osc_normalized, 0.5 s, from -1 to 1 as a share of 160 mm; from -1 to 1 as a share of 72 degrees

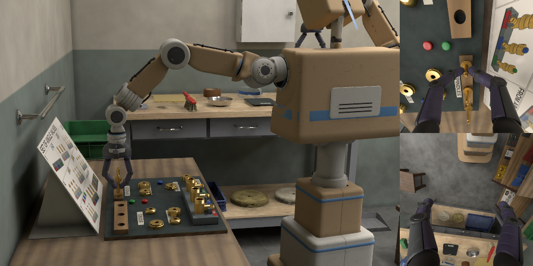R 393 -113 452, 0 0 -100, 0 100 0, 126, tips 0 -74 146, 0 74 147. L 80 755 65, 0 0 -100, 15 99 0, 5, tips 0 11 146, 0 -11 146. Base. Camera -1484 967 609, 93 -29 -23, -30 -95 1

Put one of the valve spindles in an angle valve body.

[0.001, -0.002, 0.000, 0.000, 0.000, 0.000, -1.00, 0.000, 0.000, 0.000, 0.000, 0.000, 0.000, -0.077, -0.065, 0.218, -0.007, -0.006, 0.000, 1.00, 0.000, -0.015, -0.008, 0.000, 0.010, -0.006, 0.000, 0.000, 0.000]
